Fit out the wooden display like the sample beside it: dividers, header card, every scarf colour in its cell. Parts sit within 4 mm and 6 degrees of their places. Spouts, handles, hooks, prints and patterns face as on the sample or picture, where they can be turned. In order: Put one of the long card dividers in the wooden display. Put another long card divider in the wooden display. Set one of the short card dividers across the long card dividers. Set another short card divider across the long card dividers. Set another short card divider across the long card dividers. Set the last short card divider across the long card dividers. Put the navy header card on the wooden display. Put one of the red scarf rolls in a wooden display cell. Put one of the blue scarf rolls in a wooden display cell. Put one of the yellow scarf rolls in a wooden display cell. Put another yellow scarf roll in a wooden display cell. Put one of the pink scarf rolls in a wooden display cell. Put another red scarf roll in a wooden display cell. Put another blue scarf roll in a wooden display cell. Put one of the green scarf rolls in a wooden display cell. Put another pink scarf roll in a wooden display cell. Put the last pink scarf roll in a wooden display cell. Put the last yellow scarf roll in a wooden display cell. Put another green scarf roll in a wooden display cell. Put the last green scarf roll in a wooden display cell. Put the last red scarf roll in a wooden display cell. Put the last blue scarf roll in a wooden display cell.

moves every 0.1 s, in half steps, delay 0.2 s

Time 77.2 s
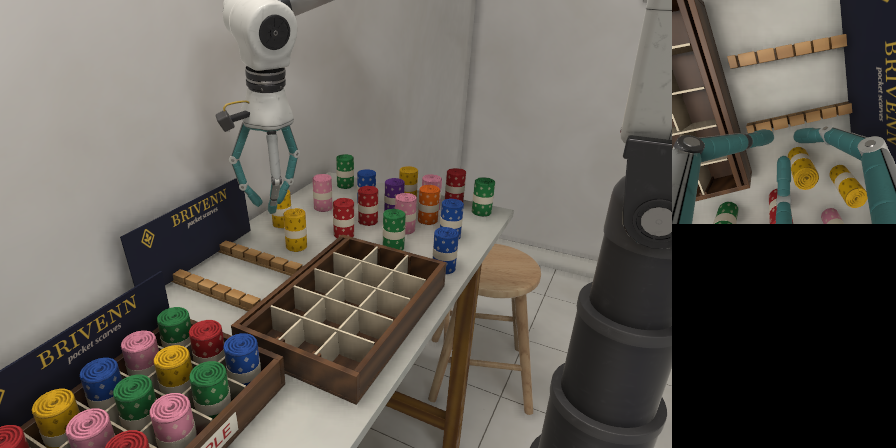C527 R468598459493599511465487593025t500481699i517509699m483509700e546500498

R378498535507432504500
R387498531507436504500
R399498530507442504500
R423498521506454503500
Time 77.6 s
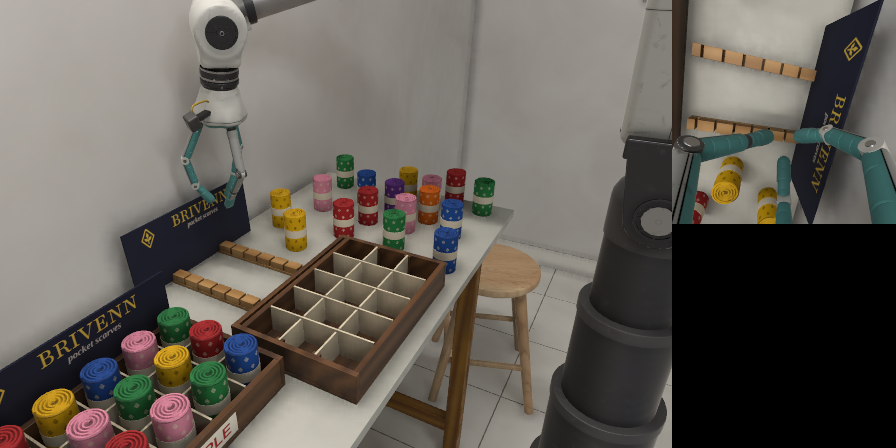C527 R446598465488599510433484572025t500481699i517509699m483509700e538502488

R447498513506468503500
hold
hold
R497496500501498501500
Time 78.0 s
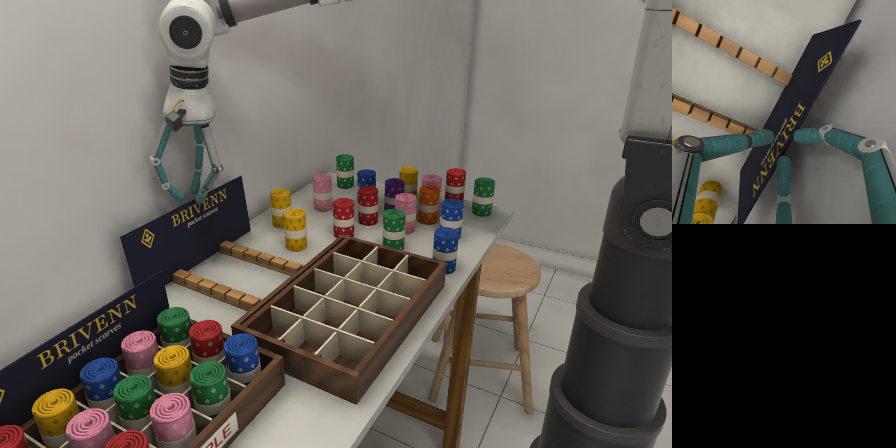C527 R433598469485598509417482553025t500481699i517509699m483509700e531505478

hold
hold
R503498497
R501504499502500504500
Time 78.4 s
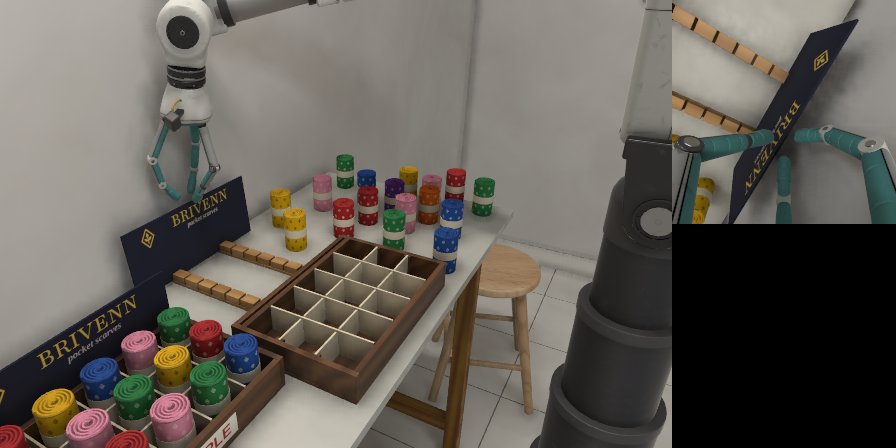C527 R432598470484598510416481551025t500481699i517509699m483509700e530505476

R500514500506500508500
R499528499508500512500
R500546497
R500552497
